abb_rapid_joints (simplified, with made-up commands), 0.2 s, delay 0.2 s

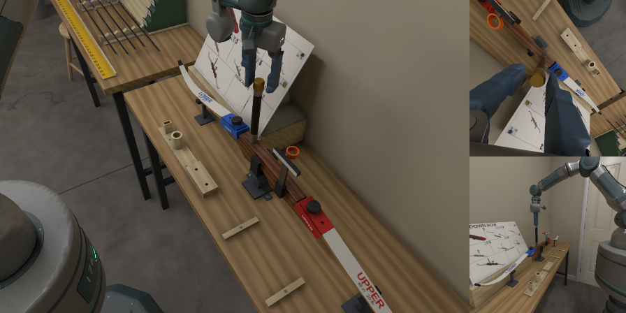R joints -24 33 82 0 64 -23, 594 255 350, 1 1 -100, -73 68 0, 41. Torso joints 258. Base. Camera 389 -381 843, 17 63 -76, 97 -23 3
MoveAbsJ [-24.3,33.2,81.7,0.2,64.4,-22.7], v10, fine, tool0;
g_MoveTo 41.5;
Set_torso [258.0];
Set_base [0.0,0.0,0.0];

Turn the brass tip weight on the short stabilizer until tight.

MoveAbsJ [-23.1,31.8,84.0,0.1,63.7,-79.9], v50, fine, tool0;
Set_base [0.3,-0.2,0.0];
